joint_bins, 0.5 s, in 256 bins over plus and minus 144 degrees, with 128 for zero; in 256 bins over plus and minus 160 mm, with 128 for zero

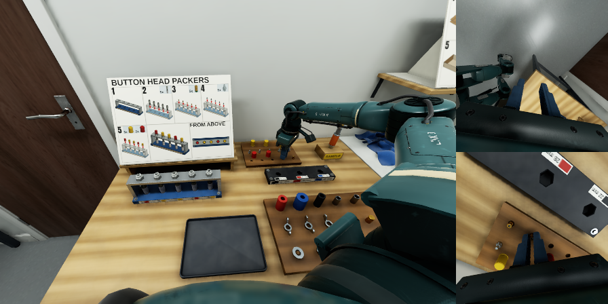R joints 95 71 -113 76 -85 73 -16, 452 -525 34, -1 -2 -100, -34 94 -1, 8. L joints 143 77 -123 125 -71 99 -44, 330 330 238, 1 1 -100, 100 0 0, 29. Torso joints 374. Base. Head -30 39. Camera 103 -43 493, 67 -39 -63, -51 -86 0

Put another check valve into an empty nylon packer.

131 129 129 130 127 132 129 15 128 128 128 128 128 128 128 68 128 128 128 128 128 128
